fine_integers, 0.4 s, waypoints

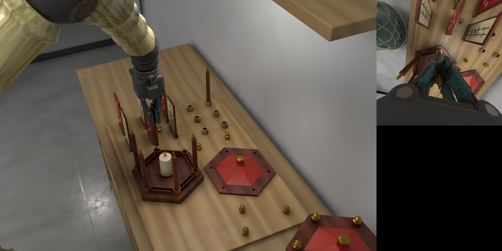R 715 -101 196, 0 -1 -100, 97 -24 0, 8. Base. Camera 274 -974 974, 41 64 -65, 81 -58 -5
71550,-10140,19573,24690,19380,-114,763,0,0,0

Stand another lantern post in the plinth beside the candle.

71518,-10093,17968,24691,19380,-121,0,1,1,-1
